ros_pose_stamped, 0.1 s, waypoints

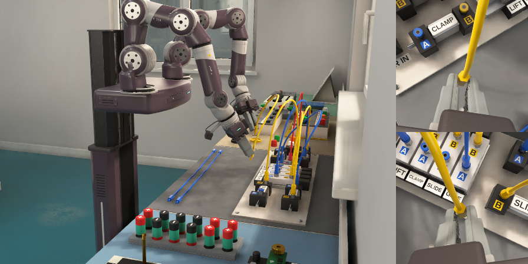R 434 -100 138, 47 26 -84, 56 -82 6, 12. L 380 274 139, 43 -32 -84, -65 -75 -4, 12. Base. Camera 715 -1543 559, -30 92 -23, 95 31 0
right_pose: {position: {x: 0.4340, y: -0.1001, z: 0.1381}, orientation: {x: -0.915, y: -0.291, z: -0.274, w: 0.056}}
right_gripper: {position: 0.0124}
left_pose: {position: {x: 0.3804, y: 0.2745, z: 0.1394}, orientation: {x: 0.897, y: -0.341, z: 0.270, w: 0.078}}
left_gripper: {position: 0.0124}
base: {forward: 0.0000, left: 0.0000, turn_left: 0.000}

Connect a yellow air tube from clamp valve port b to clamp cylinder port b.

right_pose: {position: {x: 0.4801, y: -0.0361, z: 0.1276}, orientation: {x: -0.909, y: -0.218, z: -0.347, w: 0.072}}
right_gripper: {position: 0.0004}
left_pose: {position: {x: 0.4168, y: 0.2430, z: 0.1385}, orientation: {x: 0.892, y: -0.276, z: 0.345, w: 0.096}}
left_gripper: {position: 0.0004}
base: {forward: -0.0007, left: -0.0002, turn_left: 0.000}
